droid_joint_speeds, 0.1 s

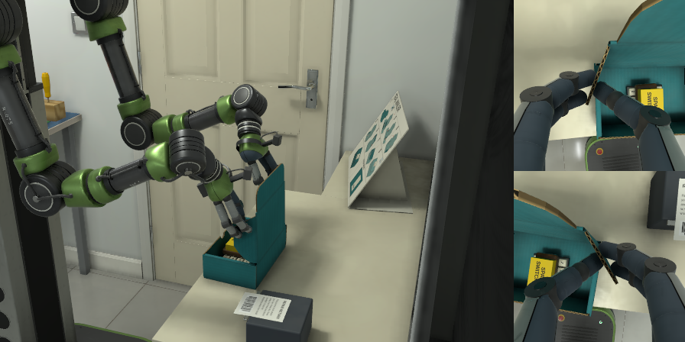R joints -4 11 106 42 -93 85, 600 -106 943, 46 7 -89, 18 -98 1, 0, tips 0 -4 144, 12 7 146, -12 18 145. L joints -3 11 105 43 -94 84, 603 111 943, 45 -8 -89, -19 -98 -1, 0, tips 0 2 144, 12 -11 147, -12 -20 145. Torso joints 645. Base. Camera 968 -1191 1563, -27 88 -39, 95 30 1

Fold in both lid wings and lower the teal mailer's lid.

[-0.23, -0.25, 0.23, -0.42, 0.63, 0.57, 1.00, 0.000, -0.005, 0.009, 0.000, 0.000, 0.000, 0.000, 0.000, 0.000, -0.21, -0.23, 0.20, -0.36, 0.60, 0.52, 1.00, 0.000, 0.000, 0.000, 0.000, 0.000, 0.000, 0.000, 0.000, 0.000, 0.000, 0.000, 0.000, 0.00]
